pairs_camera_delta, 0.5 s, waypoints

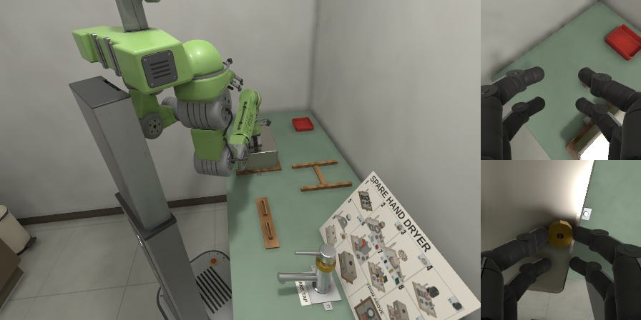R 63 -56 1244, 8 81 58, 27 55 -79, 22, tips 19 -19 147, 18 19 147, -18 17 147, -18 -18 146. L -21 -411 1428, 49 23 84, 78 30 -54, 34, tips 19 25 146, 18 -25 146, -18 -25 146, -18 25 147. Base. Camera 807, -8 -81 -58

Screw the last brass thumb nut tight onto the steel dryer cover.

R: position x=+0 y=+0 z=+0 grip=+1 thumb thumb_x=+0 thumb_y=-1 thumb_z=+0 index index_x=+0 index_y=+1 index_z=-1 middle middle_x=+0 middle_y=-6 middle_z=+0 ring ring_x=+0 ring_y=+7 ring_z=+0 | L: position x=+0 y=+0 z=+0 rotation rx=+0.1 ry=+0.0 rz=+0.0 grip=+1 index index_x=+0 index_y=+0 index_z=+0 middle middle_x=+0 middle_y=+0 middle_z=+0 ring ring_x=+0 ring_y=+1 ring_z=+0 | base forward=+0 left=+0 turn_left=+0.0
